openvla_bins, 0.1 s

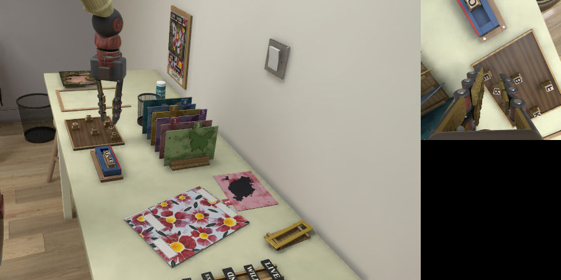R -307 -77 1159, -10 88 46, -99 -11 -1, 24. Camera 596, 11 -88 -46

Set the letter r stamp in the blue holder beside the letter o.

125 127 139 127 136 132 47
